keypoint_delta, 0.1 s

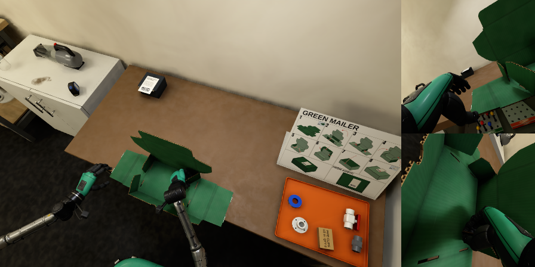R -139 1009 294, 42 90 12, -57 17 80, 0, tips 13 36 124, 20 50 123, 4 49 125, -12 49 121, -28 51 109. L -502 973 328, 40 76 51, -22 62 -75, 57, tips 15 -11 124, 21 -83 125, 4 -83 125, -12 -83 122, -27 -86 109. Base. Camera 1027, -6 87 48, 100 7 0

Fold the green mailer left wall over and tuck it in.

R502516499501499495501500495t503513496i500498500m500498499r500500500l500500500 L501501502498503496500498503t500500500i500500500r500500500l500500500 B500500500
